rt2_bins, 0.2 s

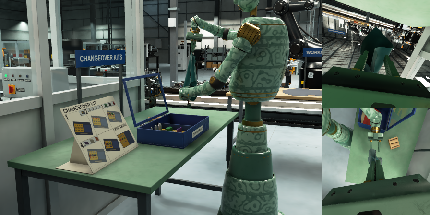R 438 -213 495, 4 31 -95, 93 34 15, 2. L 447 -159 200, 11 -99 -8, 99 11 0, 46. Base. Camera -100 2101 504, 31 -93 -17, -95 -32 -1

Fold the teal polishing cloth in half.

0 128 128 128 128 128 128 255 129 124 128 128 128 128 148 128 128 128
